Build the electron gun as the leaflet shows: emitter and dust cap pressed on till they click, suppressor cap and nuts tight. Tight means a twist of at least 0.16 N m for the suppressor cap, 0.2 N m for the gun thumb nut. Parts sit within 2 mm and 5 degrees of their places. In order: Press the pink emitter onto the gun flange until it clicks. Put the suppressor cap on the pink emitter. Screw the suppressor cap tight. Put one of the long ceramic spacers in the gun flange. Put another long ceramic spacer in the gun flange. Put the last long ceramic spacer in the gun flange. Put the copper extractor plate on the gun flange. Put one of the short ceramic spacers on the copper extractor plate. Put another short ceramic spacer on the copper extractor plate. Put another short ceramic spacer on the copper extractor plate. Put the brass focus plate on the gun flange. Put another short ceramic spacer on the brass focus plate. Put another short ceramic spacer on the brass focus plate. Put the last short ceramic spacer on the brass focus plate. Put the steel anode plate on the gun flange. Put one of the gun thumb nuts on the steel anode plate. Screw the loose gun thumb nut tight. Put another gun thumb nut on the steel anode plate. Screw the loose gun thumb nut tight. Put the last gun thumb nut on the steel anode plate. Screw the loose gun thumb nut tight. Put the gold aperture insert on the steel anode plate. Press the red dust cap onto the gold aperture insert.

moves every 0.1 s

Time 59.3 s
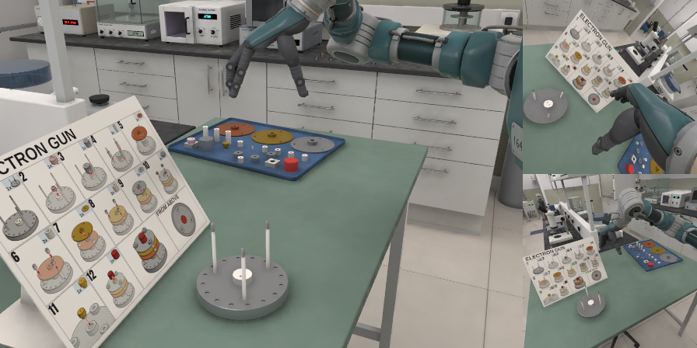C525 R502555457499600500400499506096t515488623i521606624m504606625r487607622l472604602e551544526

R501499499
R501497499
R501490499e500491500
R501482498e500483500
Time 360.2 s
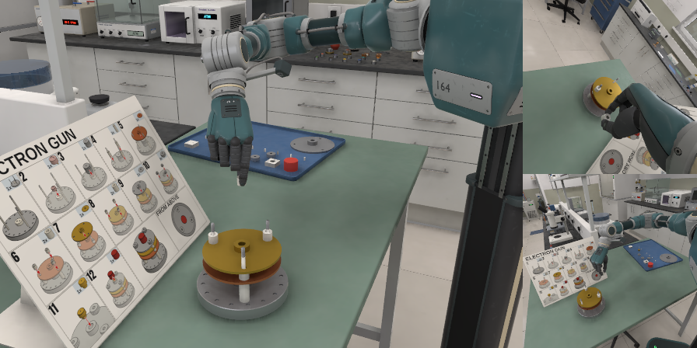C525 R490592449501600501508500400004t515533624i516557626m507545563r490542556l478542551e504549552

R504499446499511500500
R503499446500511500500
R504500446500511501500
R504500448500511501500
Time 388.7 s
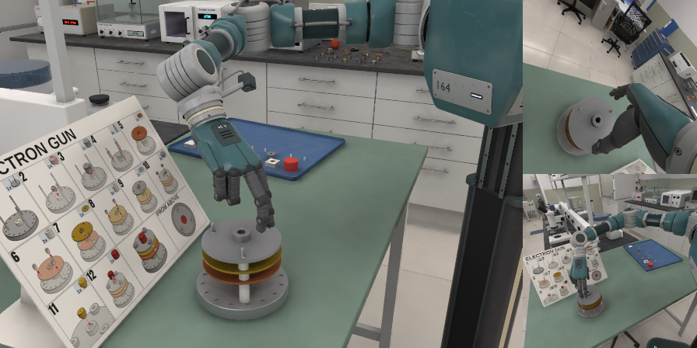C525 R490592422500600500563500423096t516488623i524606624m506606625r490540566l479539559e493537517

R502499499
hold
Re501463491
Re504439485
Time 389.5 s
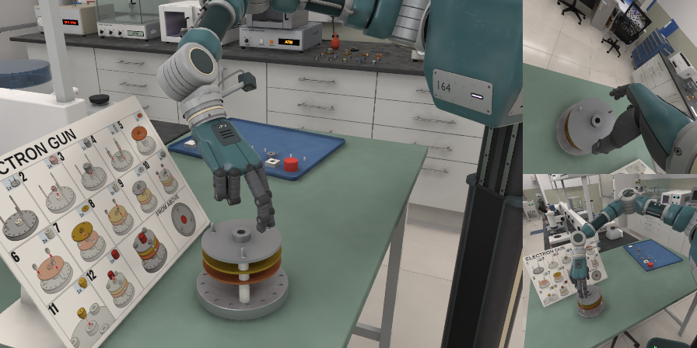C525 R490592422500600500563500423096t516488623i524606624m506606625r490540566l479539559e495515511

hold
hold
hold
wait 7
R501500505t499510502i500493501m500496500
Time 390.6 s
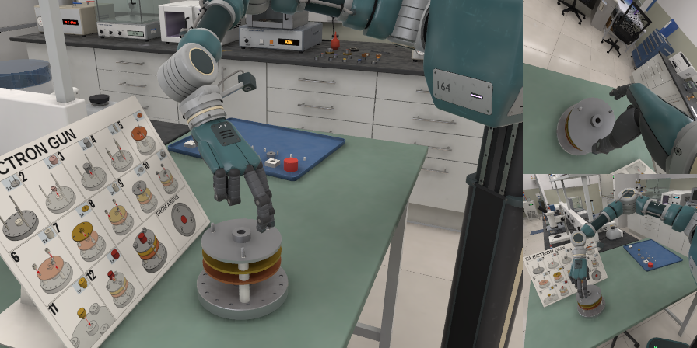C525 R490592422500600500563500423096t516488623i524606624m506606625r490540566l479539559e495515511

R501500512t499515502i500487501m500491500
R500499526500499500500t500517501i500485501m500487500e499510529
R499499539500498500500t500513500i500487500m500488500e499520542
R498500548t500511500i500487500m500488500e503519548
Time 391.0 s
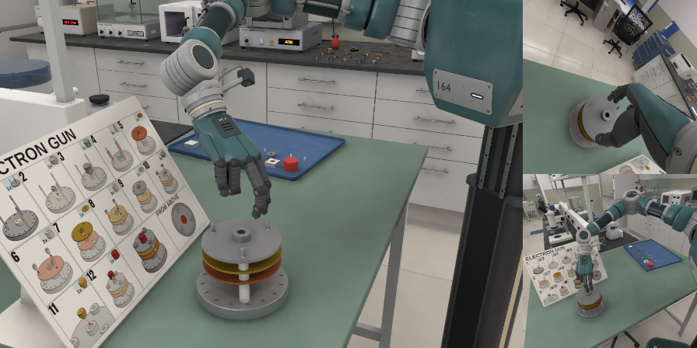C525 R490592433500600500564500424072t515506624i524590625m506594625r490540566l479539559e495519523

R499500551500498500500t500513500i500488500m500488500
R500499551t500515500i500488500m500488500
R499499551501498500500i500488500m500488500e514503543
R498500552501498500500t500502500i500495500m500488500e516502540
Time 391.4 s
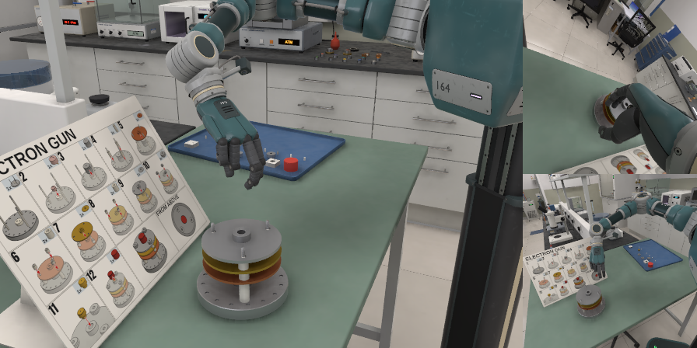C525 R489592456500600499566499425042t515521624i524575625m506580625r490540566l479539559e500522544

R499500551501498500500t500501500i500495500m500495500e518504539
R499500552501498500500t500502500m500495500e520507538
R499499552501498500500t500502500i500498500m500499500e522506536
R499499552501498500500t501511498i500494499m500495499r500500498l500500499
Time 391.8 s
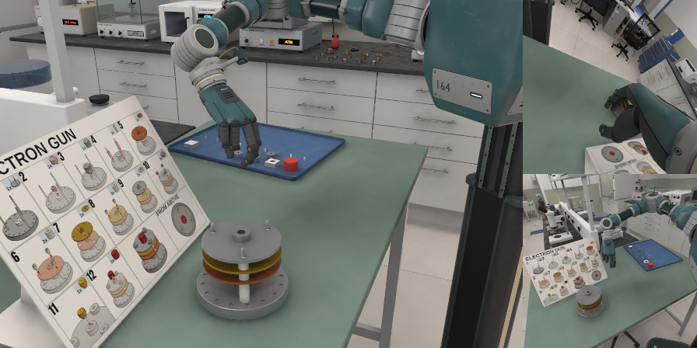C525 R488592479500600499568500427034t515522624i523570625m506572625r490540566l479539559e510524561

R499499551501498500500t500501500i500499500m500499500r499500500l500500501
R498500552501498500500t501509498i500495499m500495499r500500499l500500499
R498500552501498500500t499496501i500503501m500500501r500500501l500500501
R498500552
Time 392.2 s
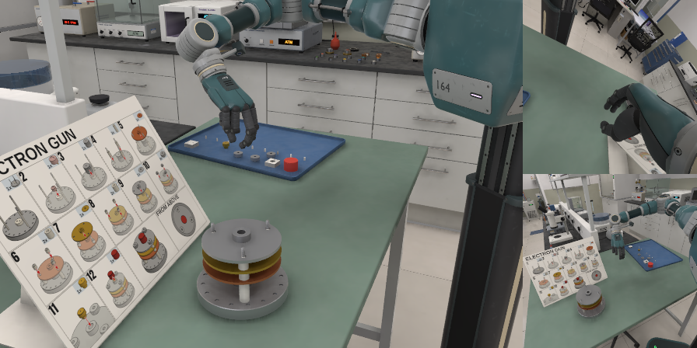C525 R487592502500600499570500429024t516529623i524567625m506568625r490540565l479539559e521529575

R498499552501498500500
R499499552i500501500m500501500
R499500552501498500500t500499500
R499500552501498500500
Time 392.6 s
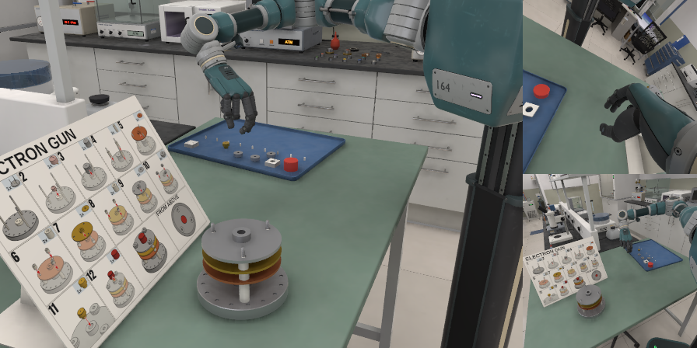C525 R486592525500600499572500431031t515524624i524570626m506570625r490540566l479539560e532533583

R498500552501498500500
R498501552501498500500
R498504551501497500500
R498510550501497500500
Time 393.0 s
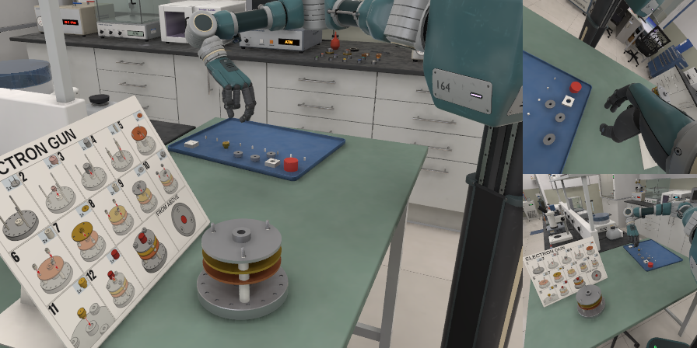C525 R485593548500600499575499433032t515524624i524570626m506570625r490540566l479539560e540536588

R498516548501498500500
R499526542
R499535533
R500542519
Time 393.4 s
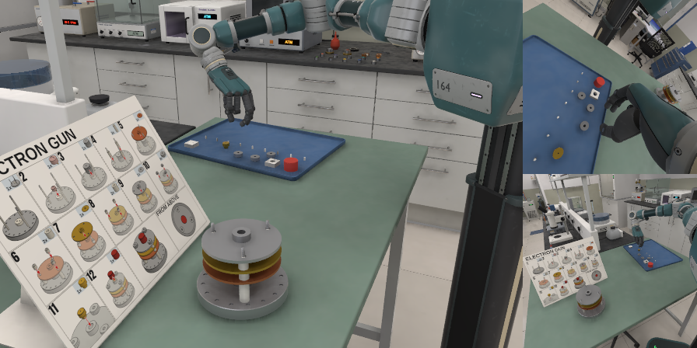C525 R485605566501600499576499435032t515524624i524570626m506570625r490540566l479539560e540537588

R500543507
R501534501
R501523500
R502511500
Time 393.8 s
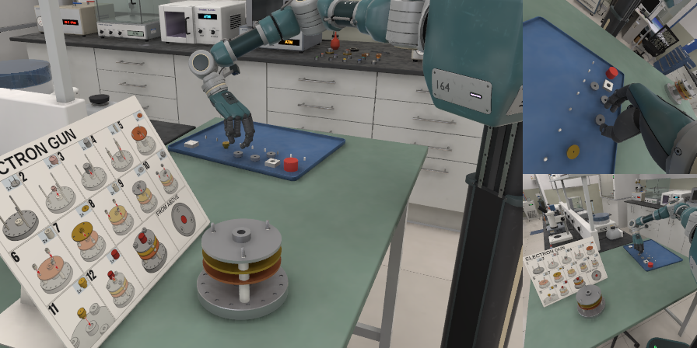C525 R484620568501600500576499435032t515524624i524570626m506570625r490540566l479539560e535537585

hold
R502499499
hold
hold
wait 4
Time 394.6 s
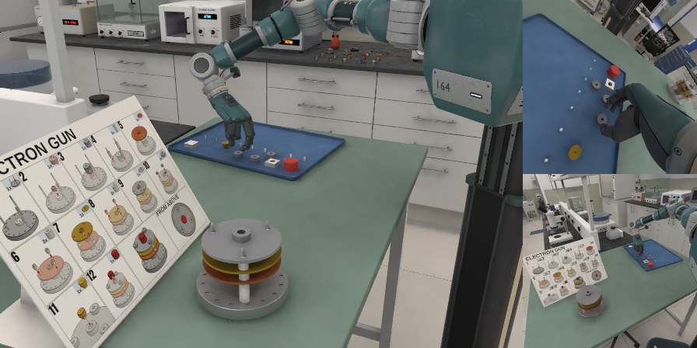C525 R484621569500600500576500435032t515524624i524570626m506570625r490540566l479539560e535537585

R501505500
R500511500
R500512500
R500510500
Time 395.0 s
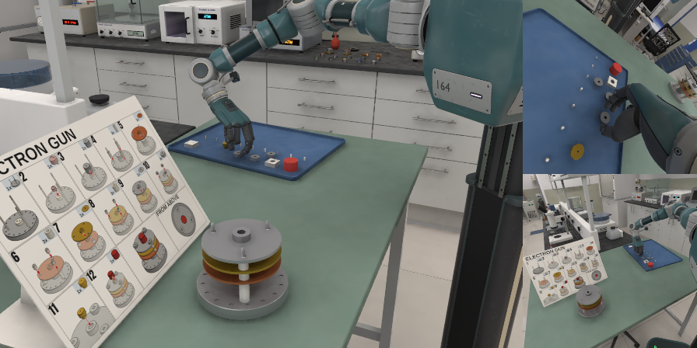C525 R484625569501600500576499435032t515524624i524570626m506570625r490540566l479539560e533537583

hold
R502501499
hold
R502499500
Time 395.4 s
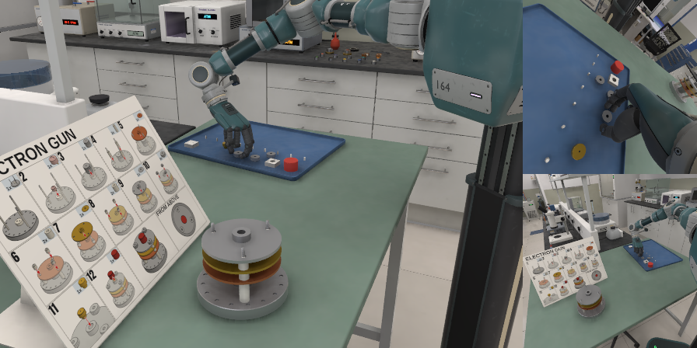C525 R484627569500600500576499435032t515524624i524570626m506570625r490540566l479539560e532537583

Rt500503500i500497500m500497500
Rt500505500i500494500m500495500
Rt500505500m500495500
Rt500505500i500494500m500495500
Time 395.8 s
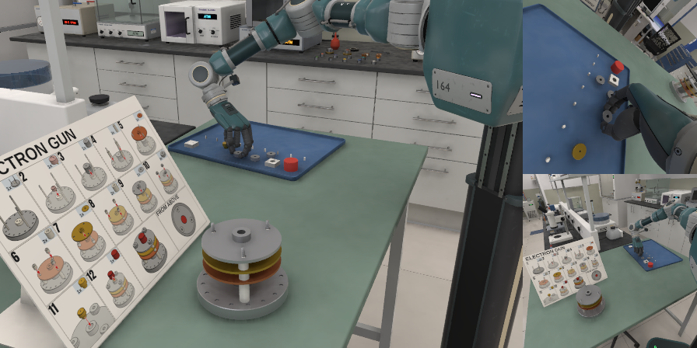C525 R484627569500600500576499435022t515528624i524565626m506566625r490540566l479539560e532537583

Rt500504500i500494500m500495500
Rt500504500i500494500m500495500
Rt500503499i500498499m500499499
Rt501510497i499496498m500497498r500500498l500500498
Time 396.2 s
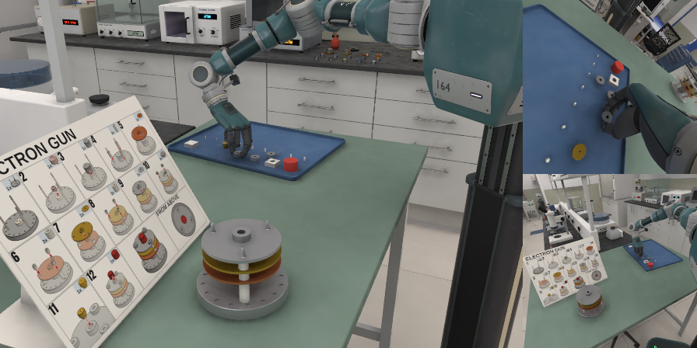C525 R484627569500600500576499435019t515529625i524562626m506563626r490540566l479539560e532537583

Rt502517494i499494497m500494496r500500497
Rt502518495i499492498m500492497l501500497
Ri499491497r500500497l501501497
Rm499491497r500500497
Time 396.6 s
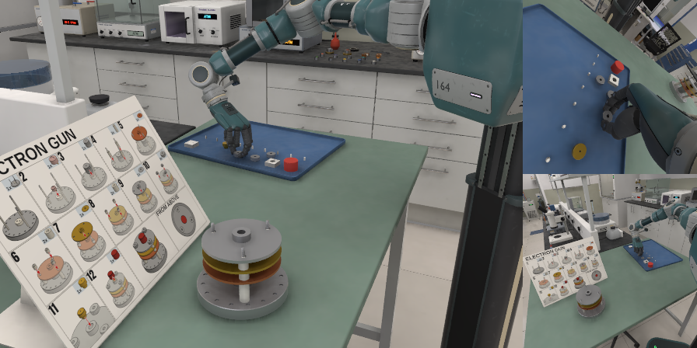C525 R484627569500600500576499435016t515531624i524561625m507563625r490540562l479540556e532537583

Ri498491497l501500498
Rr500500497l500500498
hold
R502497499m500492497r500501497l500500498
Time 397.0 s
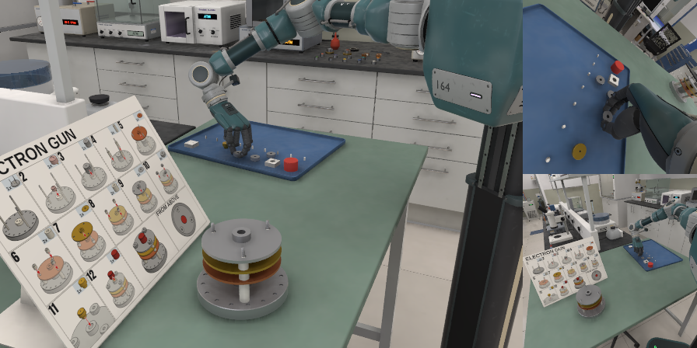C525 R484627569500600500576499435016t515531624i524561625m506563625r490540559l479540554e532537583

R502490499
R501480499r500501498l500501498
R501467499
R502457498
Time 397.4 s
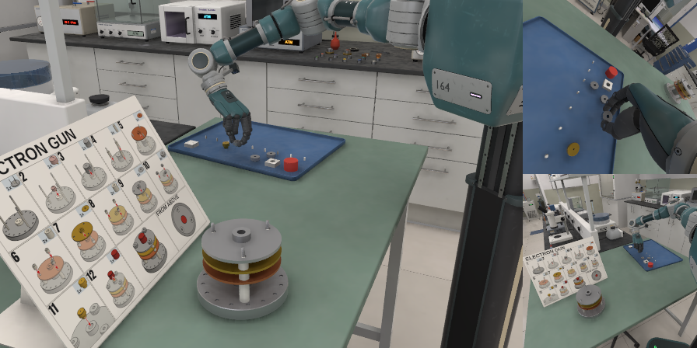C525 R484616569500600500576500435016t515531624i524561625m506563625r490541557l478541552e536537585

R502451493r499501499l500501499
R502451487
R503460478500503500500
R503471471500508499500r500502499
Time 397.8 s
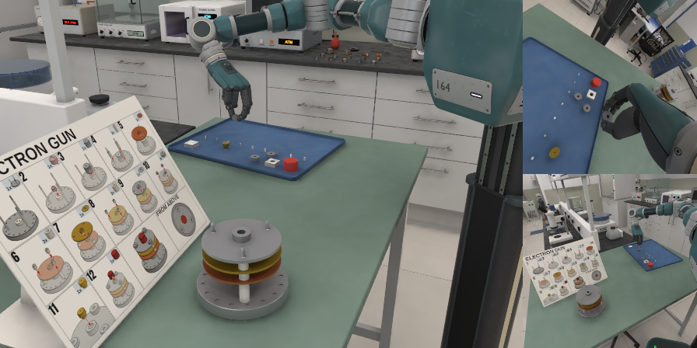C525 R484597562500600500573500432016t515531624i524561625m506563625r490542556l478542551e542536588

R503482471500513499500
R502490475500517500500
R503493475499519500500
R504495472499519500500
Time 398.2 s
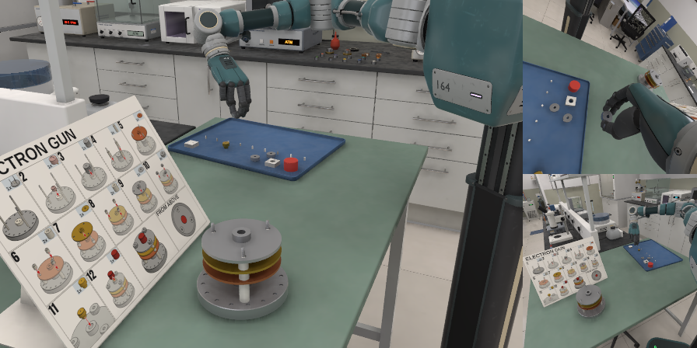C525 R485593550500600500554500416016t515531624i524561625m506563625r490543556l478542551e545537590

R504497467500518500500
R503498463500518500500
R503499461499519500500
R503499461499519501500
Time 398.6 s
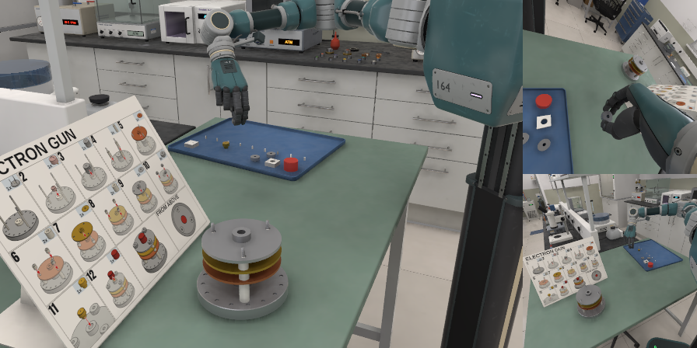C525 R485592534501600500528500404016t515531624i524561625m506563625r490543556l478542551e547537591

R504499462499518501500e504504500
R504499462499518500500
R503499461500519500500
R503500461500519501500
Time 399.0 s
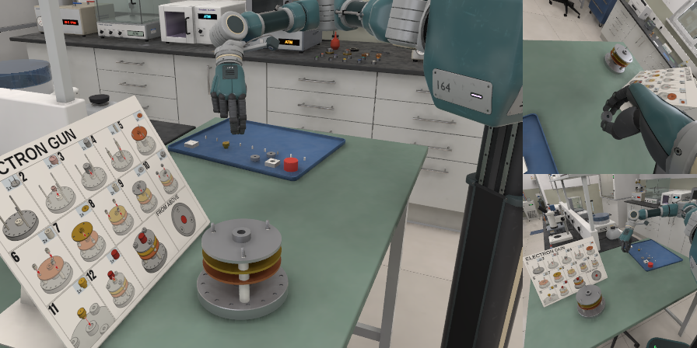C525 R486592517501600501500501400016t515531624i524561625m506563625r490543556l478542551e547537591

R502499461499519501500
R502499461499518501500
R501500460500518500500
R500499457500517500500
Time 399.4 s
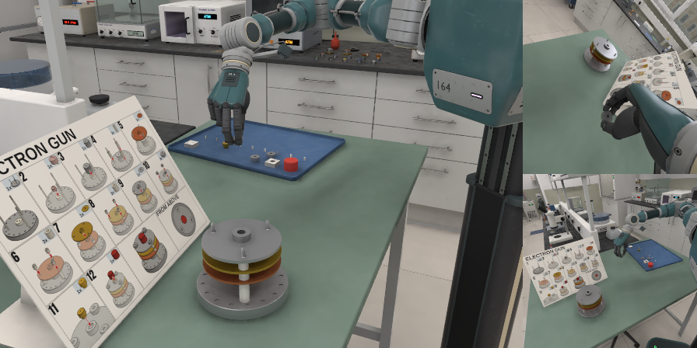C525 R486592500501600500473501404016t515531624i524561625m506563625r490543556l478542551e542536588

R500499451499512500500
R499499447499507500500
R498499446500505500500e459491469
R497500446500504501500e458490464
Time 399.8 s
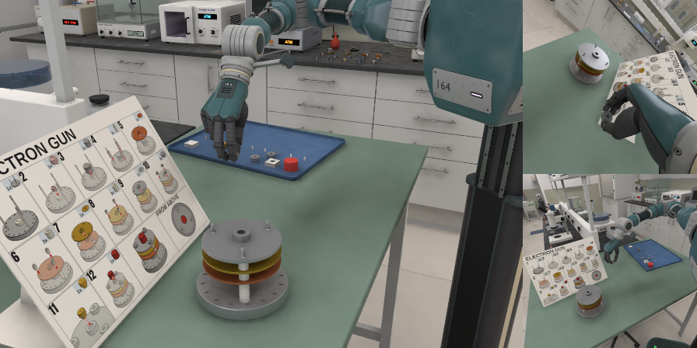C525 R485592478501600500462501407016t515531624i524561625m506563625r490543556l478542551e525533578

R496499446500504501500e460492461
R496499446499505500500e463493457
R496499446499505500500
R496499447500505500500
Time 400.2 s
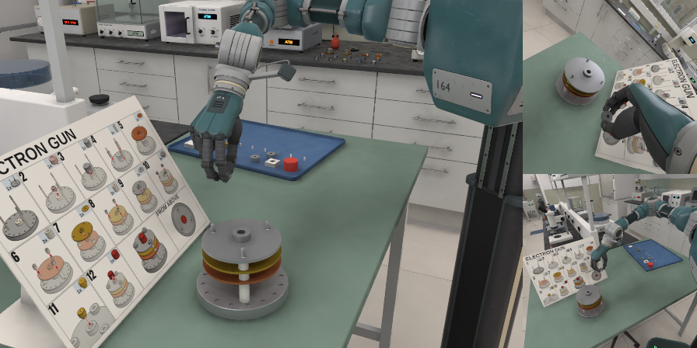C525 R482592454501600500456501410016t515531624i524561625m506563625r490543556l478542551e507530559

R495500447500505500500
R495500447499504501500
R497502453499504501500e483500454
R498504461500504501500e488500462
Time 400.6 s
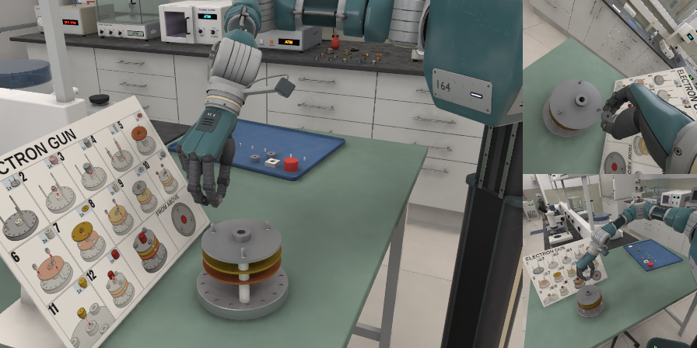C525 R479593432500600500450500413016t515531624i524561625m506563625r490543556l478542551e497529537

R499507476e493504474
R500510489e497506489
R501507498e499505496
R501502500e500503501
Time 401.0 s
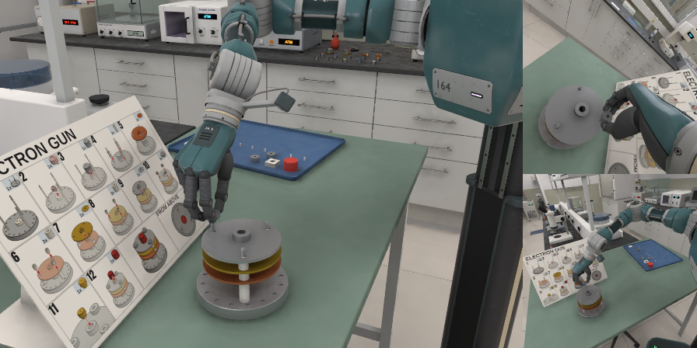C525 R478596428500600500449500414016t515531624i524561625m506563625r490543556l478542551e495531530

hold
hold
hold
hold
Rt501517495i498492498
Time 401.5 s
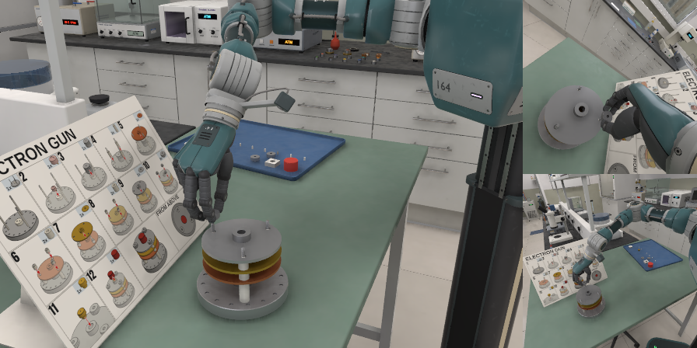C525 R478596428500600500449500414016t515531624i524561625m506563625r490543556l478542551e495531530

hold
hold
R502501500
R502502500
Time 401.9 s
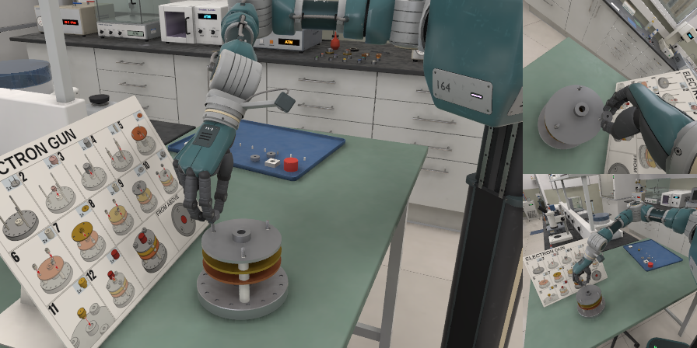C525 R478597428500600500449500414016t515531624i523561626m506563625r490543556l478542551e495531530

R502504500
R502504500
R502504499
R502504499
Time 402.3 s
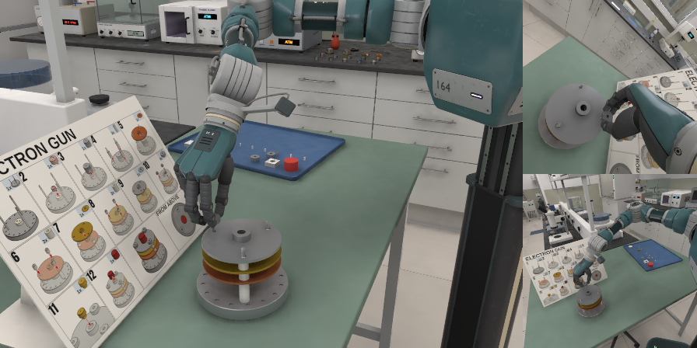C525 R479599428500600500449500414016t515531624i523561626m506563625r490543556l478542551e495532530

R502505499
R501504500
R501504500
R502504500
